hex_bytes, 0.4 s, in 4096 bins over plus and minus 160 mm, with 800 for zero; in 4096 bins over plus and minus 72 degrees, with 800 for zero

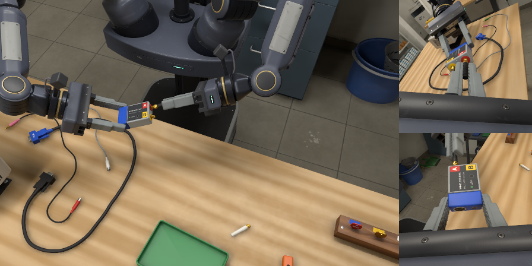R -178 659 500, 91 41 6, 6 0 -100, 49. L -67 636 522, -96 26 -7, 10 59 80, 7. Camera 1605, 1 82 57, 100 -1 0

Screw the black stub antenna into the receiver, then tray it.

800800800800800800A4D7FD8088037F77FA807D80
